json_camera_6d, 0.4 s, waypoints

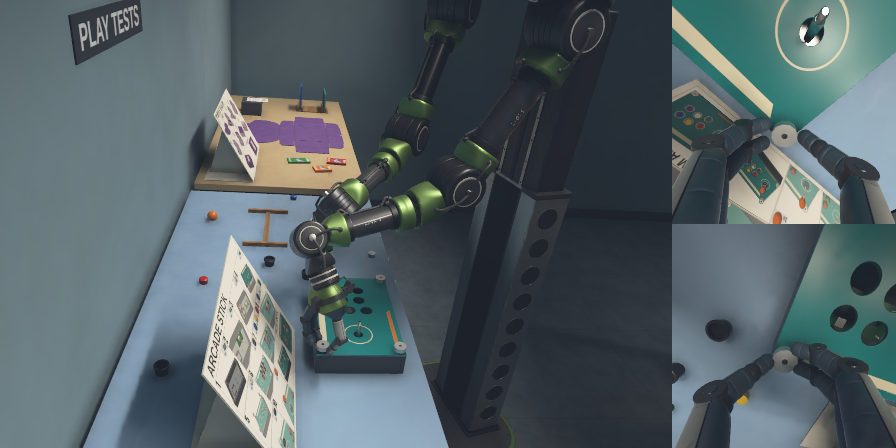R -50 130 1354, -9 89 45, 52 42 -74, 17, tips 0 -19 145, 12 16 146, -12 16 146. L -29 257 1113, -10 88 46, 71 39 -59, 29, tips 0 24 146, 12 -23 147, -12 -23 147. Base. Camera 820, 8 -88 -46
{"right": {"position": [-0.050, 0.130, 1.354], "rotation": [0.849, -0.170, 0.500, 0.521, 0.424, -0.741], "gripper": 0.017, "thumb": [0.000, -0.019, 0.145], "index": [0.012, 0.016, 0.146], "middle": [-0.012, 0.016, 0.146]}, "left": {"position": [-0.029, 0.257, 1.113], "rotation": [0.698, -0.263, 0.666, 0.709, 0.385, -0.591], "gripper": 0.029, "thumb": [0.000, 0.024, 0.146], "index": [0.012, -0.023, 0.147], "middle": [-0.012, -0.023, 0.147]}, "base": [0.000, 0.000, 0.000]}

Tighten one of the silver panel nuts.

{"right": {"position": [-0.049, 0.130, 1.353], "rotation": [0.866, 0.294, -0.404, -0.492, 0.365, -0.790], "gripper": 0.003, "thumb": [0.000, -0.008, 0.141], "index": [0.012, 0.009, 0.144], "middle": [-0.012, 0.007, 0.143]}, "left": {"position": [-0.027, 0.257, 1.113], "rotation": [-0.290, -0.466, 0.836, 0.953, -0.060, 0.298], "gripper": 0.029, "thumb": [0.000, 0.024, 0.146], "index": [0.012, -0.022, 0.147], "middle": [-0.012, -0.022, 0.147]}, "base": [0.000, 0.000, 0.000]}
